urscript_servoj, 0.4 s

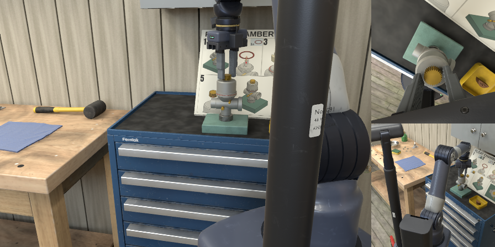R joints 11 30 70 0 79 -25, 534 -93 165, 1 -1 -100, 25 -97 1, 33. Torso joints 551. Base. Camera -320 378 366, 87 -35 -34, -38 -93 -2
servoj([0.1923, 0.5192, 1.2293, -0.0039, 1.3827, -0.4442])
rq_move(179)
set_torso([0.551])
set_base([0.000, 0.000, 0.0000])

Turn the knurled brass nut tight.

servoj([0.1925, 0.5196, 1.2286, -0.0040, 1.3850, -1.3240])
